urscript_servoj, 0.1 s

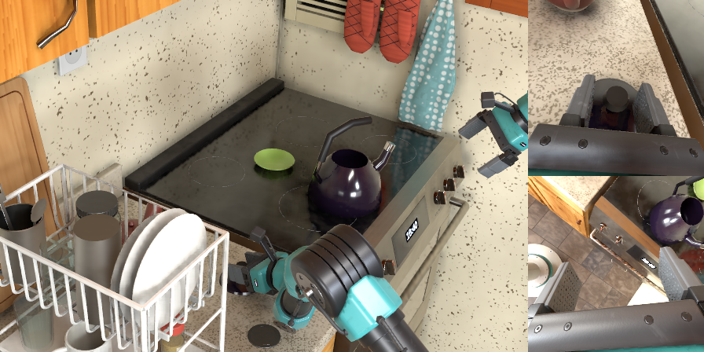R joints -9 -1 108 4 43 112, 518 -273 322, 50 41 -76, 84 -43 32, 94. L joints -5 51 104 -155 49 -32, 793 106 26, 92 12 -37, 12 -99 0, 48. Camera -159 981 1092, 61 -58 -54, -66 -75 6
servoj([-0.1632, -0.0170, 1.8778, 0.0640, 0.7430, 1.9632]) # right
rq_move(0) # right
servoj([-0.0899, 0.8830, 1.8215, -2.7045, 0.8493, -0.5561]) # left
rq_move(126) # left

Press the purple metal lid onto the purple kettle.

servoj([-0.0885, 0.8864, 1.8209, -2.7078, 0.8519, -0.5539]) # left
